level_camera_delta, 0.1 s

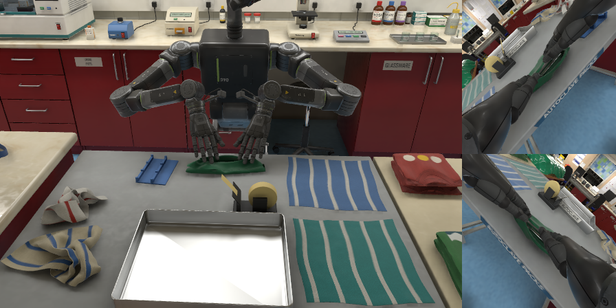R -83 703 1222, 7 100 2, 26 0 -97, 28, tips 56 104 74, 26 140 101, 4 153 102, -18 145 97, -40 123 85. L 71 708 1224, -6 100 2, 36 0 93, 30, tips 56 -104 74, 27 -144 97, 4 -153 102, -18 -144 98, -40 -123 85. Base. Camera 1520, 0 51 86, 100 0 0

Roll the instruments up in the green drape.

R500503500500500500501t499500500i500503496m500500500r500500500l500499501 L501504500500500500499t500500500i501500500m500500500r500500500 B500500500
